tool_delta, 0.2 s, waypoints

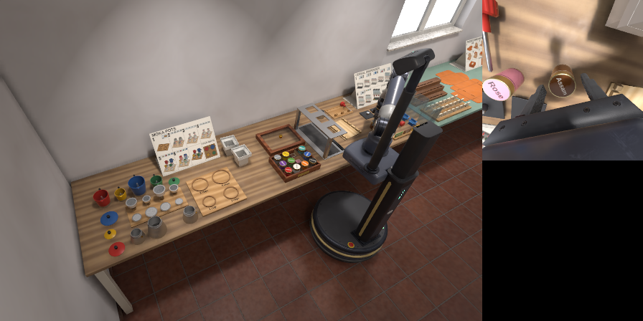R 1078 1450 1852, 0 100 0, -53 0 -85, 72. Base. Camera 1510, 1 72 70, 100 -1 0

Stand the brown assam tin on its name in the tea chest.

R501500504500501499500 B500499500
